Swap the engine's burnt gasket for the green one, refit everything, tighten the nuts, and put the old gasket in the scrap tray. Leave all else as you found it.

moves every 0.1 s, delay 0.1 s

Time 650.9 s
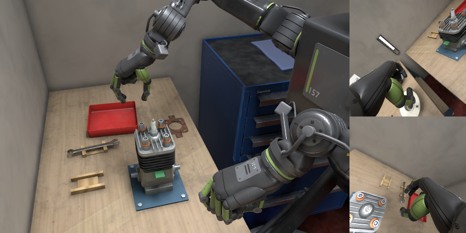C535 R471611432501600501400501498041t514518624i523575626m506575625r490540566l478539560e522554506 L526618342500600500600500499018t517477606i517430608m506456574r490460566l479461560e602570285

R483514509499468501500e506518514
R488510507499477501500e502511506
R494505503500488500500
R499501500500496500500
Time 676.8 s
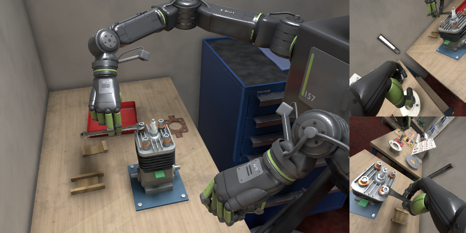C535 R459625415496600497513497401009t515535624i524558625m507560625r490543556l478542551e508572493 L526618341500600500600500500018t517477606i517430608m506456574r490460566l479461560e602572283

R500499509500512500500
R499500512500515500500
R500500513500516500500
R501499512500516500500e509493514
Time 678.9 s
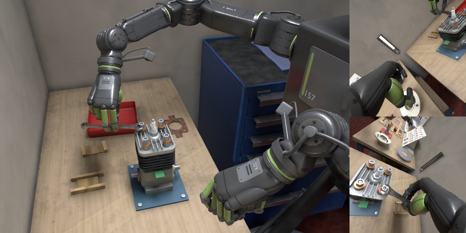C535 R457625419496600498490497400009t516534624i523558625m506558624r490543556l478542551e511571498 L526617342500600500600500500018t517477606i517430608m506456574r490460566l479461560e602572283

R500499494500492500500
R500499495
R499498499t501510497
R498498501500503501500
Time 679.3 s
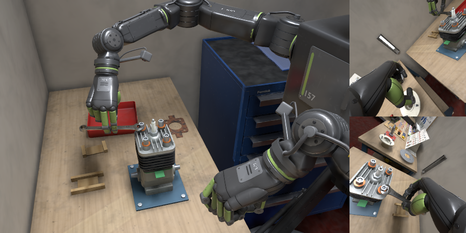C535 R457625418497600498498497400009t516533624i523558625m506558624r490543556l478542551e509571496 L526618342500600500600500500018t517477606i517430608m506456574r490460566l479461560e602572283

R498498502500505501500e501495501
R496497501
R495497499500500500500
R494498498
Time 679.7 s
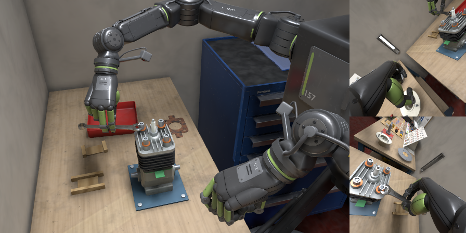C535 R456625418496600498493497400009t516533624i523558625m506558624r490543556l478542551e510570496 L526617342500600500600500500018t517477606i517430608m506456574r490460566l479461560e602572283

R494498498t500510497m500496499
R497498499
hold
hold
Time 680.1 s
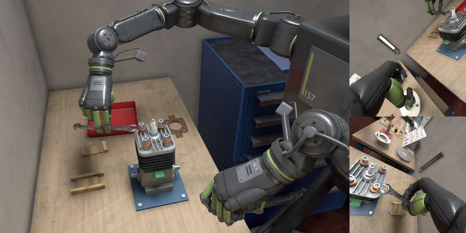C535 R452625417496600498494497400009t516534624i523558625m507558625r490543556l478542551e508571494 L526618342500600500600500500018t517477606i517430608m506456574r490460566l479461560e602572283

R501491500
R501483500
R502474500500499500500
R504470498500497500500
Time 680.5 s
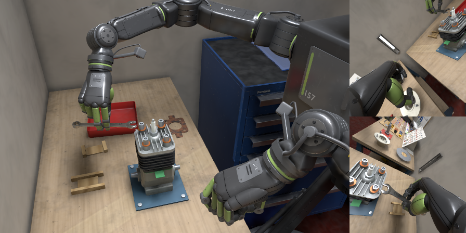C535 R452621417496600498494497400009t516534624i523558625m507558625r490543556l478542551e508569494 L526618342500600500600500500018t517477606i517430608m506456574r490460566l479461560e602572283

R513474492500487500500t499510497i500496499e498491491
R524483485500475500500e495495485
R534492479500464501500e491501479
R540497475500457501500e489502472
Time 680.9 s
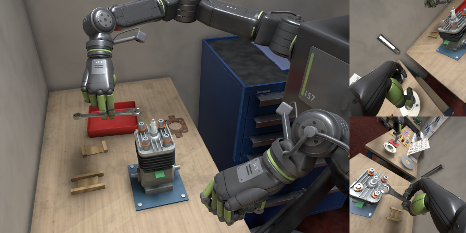C535 R458611414496600497514497401009t515534624i524558626m507559625r490543556l478542551e508566490 L526618342500600500600500500018t517477606i517430608m506456574r490460566l479461560e602572283

R542499474500455500500e489503467
R542499473500455500500e489501461
R543499473500455500500e491501459
R543499474500455500500e493502457
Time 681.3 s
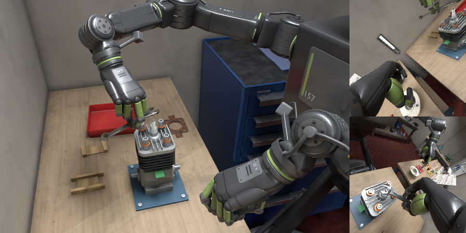C535 R476611402497600495573498432009t515534624i524558626m507559625r490543556l478542551e503567477 L526618342500600500600500500018t517477606i517430608m506456574r490460566l479461560e602572283

R542499474500454500500e496499453
R541499475500455500500e499499453
R537503477500460500500e501502456
R531508481500468500500e502504463
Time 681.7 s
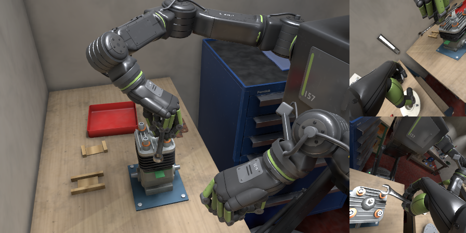C535 R495611391500600494600500495009t515534624i524558626m507559625r490543556l478542551e502566458 L526618341500600500600500500018t517477606i517430608m506456574r490460566l479461560e602572283

R519517490500481500500e501508478
R507524497500492499500e500512490
R501523502
R500517502
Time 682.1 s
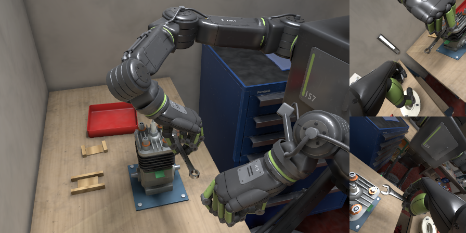C535 R504619385502600494596499527009t515534624i524558626m507559625r490543556l478542551e502570448 L527618341500600500600500500018t517477606i517430608m506456574r490460566l479461560e602572283

R501511501
R501507501
R501502501
hold
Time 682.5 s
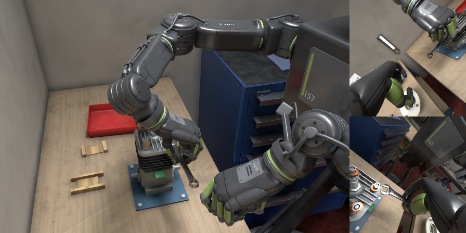C535 R504625385503600494596499527009t515534624i524558626m507559625r490543556l478542551e502573448 L526618341500600500600500500018t517477606i517430608m506456574r490460566l479461560e602572283

hold
hold
hold
R500499502
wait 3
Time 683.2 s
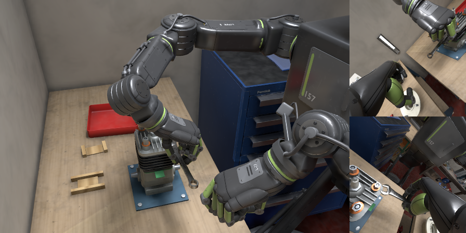C535 R504625385503600494596499527009t515534624i524558626m507559625r490543556l478542551e502573448 L526618341500600500600500500018t517477606i517430608m506456574r490460566l479461560e602572283

R505499507501493501500
R509499511502487501500m499495497
R506499509502491501500
R501499506
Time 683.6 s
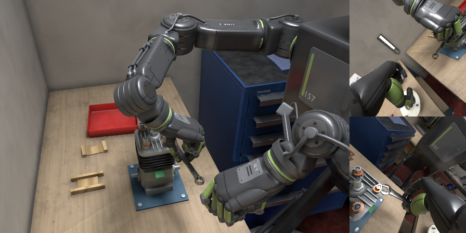C535 R506625388502600496592500538009t515534624i524558626m506559625r490543556l478542551e502573448 L526618341500600500600500500018t517477606i517430608m506456574r490460566l479461560e602572283

R499499505500498500500
R500499505500498500500
R499499503500500500500
R498499502500502500500
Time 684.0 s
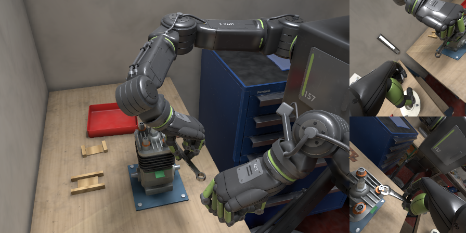C535 R505625390502600497592500540009t515534624i524558626m506559624r490543556l478542551e502573449 L526618341500600500600500500018t517477606i517430608m506456574r490460566l479461560e602572283

hold
hold
hold
R499499502500501500500
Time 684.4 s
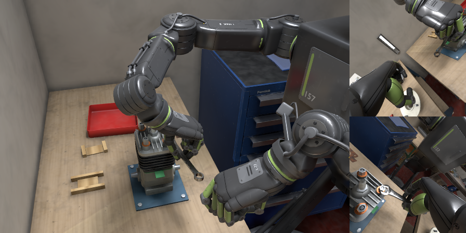C535 R505625390502600497592499539009t515534624i524558626m506559624r490543556l478542551e502573449 L526618341500600500600500500018t517477606i517430608m506456574r490460566l479461560e602572283

R498499503500502500500
R499499504500500500500e500497500
R501498504500497500500
R501498503
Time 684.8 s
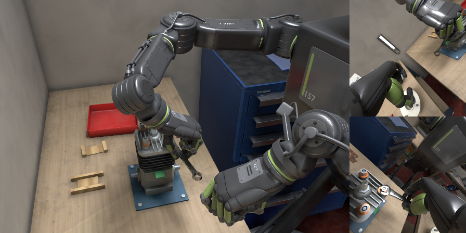C535 R504625390502600497592499539009t515534624i524558626m506559624r490543556l478542551e502573450 L526617341500600500600500500018t517477606i517430608m506456574r490460566l479461560e602572283

R499499502500501500500
R497499501500506500500
R495499499499510500500
R492499498499514500500
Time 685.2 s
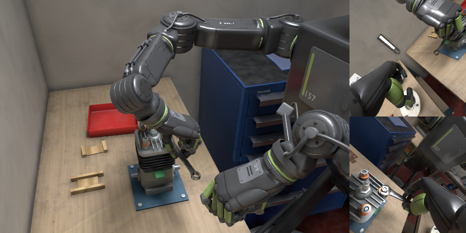C535 R503625390502600497594499534009t515534624i524558626m506559624r490543556l478542551e502572450 L526618341500600500600500500018t517477606i517430608m506456574r490460566l479461560e602572283

R490499498500518500500
R489499498500520501500
R488499499500520501500e499499507
R487499500500520500500e500497509
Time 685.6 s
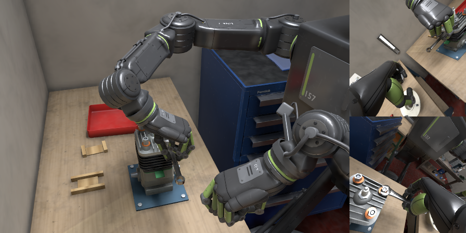C535 R498625389501600497600499508009t515534624i524558626m506559625r490543556l478542551e501574453 L526618341500600500600500500018t517477606i517430608m506456574r490460566l479461560e602572283

R487499501499519500500
R488499502499519500500
R488500503500520500500
R487500504500520501500t502508497
